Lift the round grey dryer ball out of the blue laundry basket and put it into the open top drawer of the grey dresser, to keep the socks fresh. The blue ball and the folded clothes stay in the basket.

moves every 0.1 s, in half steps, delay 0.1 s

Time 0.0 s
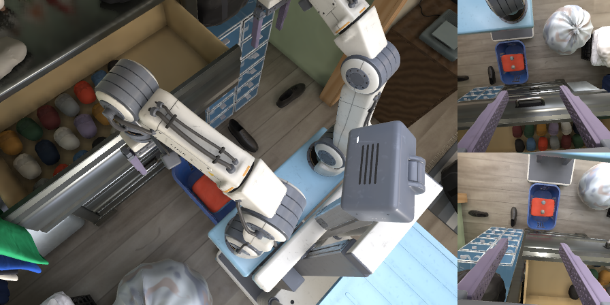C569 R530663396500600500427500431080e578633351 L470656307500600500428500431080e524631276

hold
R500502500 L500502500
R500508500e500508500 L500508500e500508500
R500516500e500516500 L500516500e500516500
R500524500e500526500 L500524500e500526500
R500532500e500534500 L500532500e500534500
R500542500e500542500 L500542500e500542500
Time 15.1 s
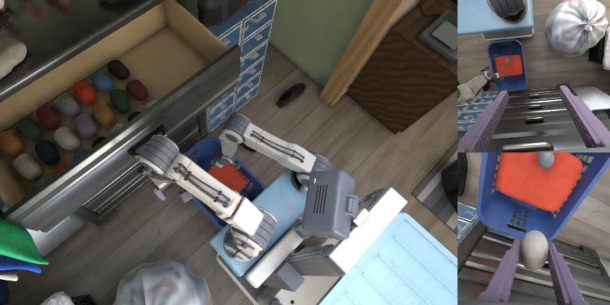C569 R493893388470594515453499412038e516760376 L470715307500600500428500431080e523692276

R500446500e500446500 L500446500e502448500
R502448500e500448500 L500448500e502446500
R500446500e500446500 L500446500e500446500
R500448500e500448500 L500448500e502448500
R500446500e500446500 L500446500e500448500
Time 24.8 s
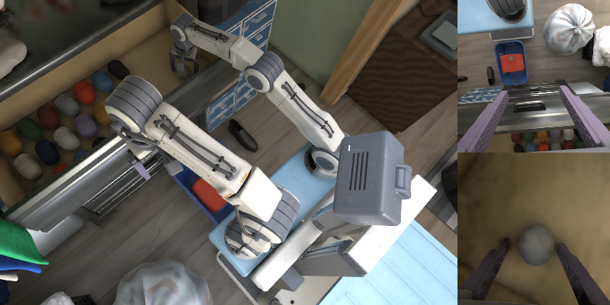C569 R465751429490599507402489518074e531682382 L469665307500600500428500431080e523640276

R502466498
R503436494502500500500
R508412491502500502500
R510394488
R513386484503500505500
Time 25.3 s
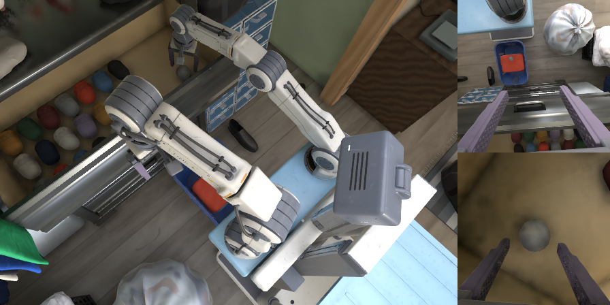C569 R466737428489599508402488517074e532678380 L469665307500600500428500431080e523640276

R516382480505498505500
R518380477505494507500
R521380473507490507500
R524384470507488507500
R526392466509488508500
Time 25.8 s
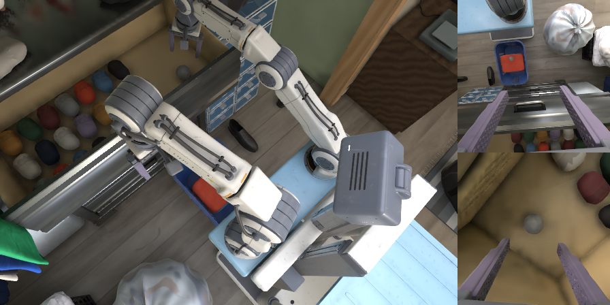C569 R470711423484598511402482512074e538668375 L469665307500600500428500431080e523640276

R529404463507488507500
R529420464507488507500
R527436464505490505500
R521458473503492505500
R511478486502496502500
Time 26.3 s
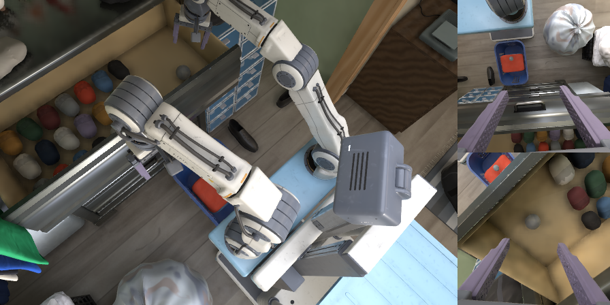C569 R475695415478596515403477503074e547657368 L469665307500600500428500431080e523640276

hold
hold
hold
hold
hold
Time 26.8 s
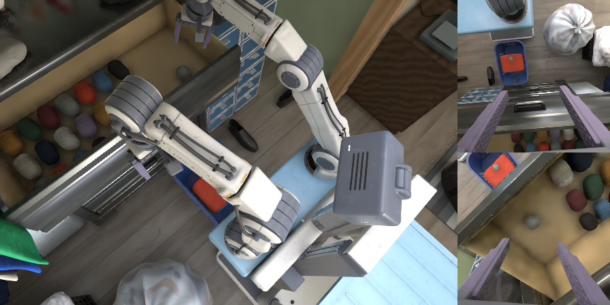C569 R476694415477596515403477502074e548656367 L469665307500600500428500431080e523640276

hold
hold
hold
hold
hold
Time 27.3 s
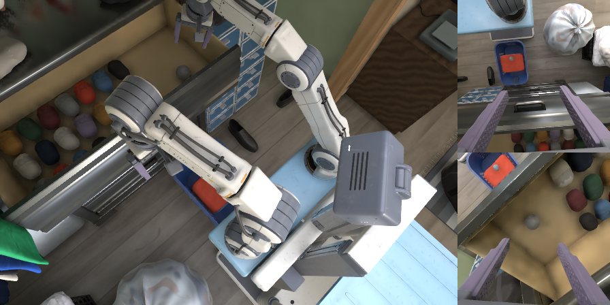C569 R476694415477596515403477503074e548657367 L469665307500600500427500431080e523640276

done
